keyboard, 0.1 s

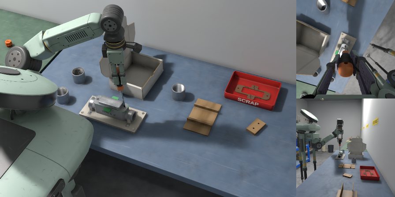R -147 1012 1077, 1 100 0, -3 0 -100, 31. Base. Camera 1249, -3 72 69, 100 5 0

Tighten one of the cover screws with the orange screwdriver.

> a1 e12 x31
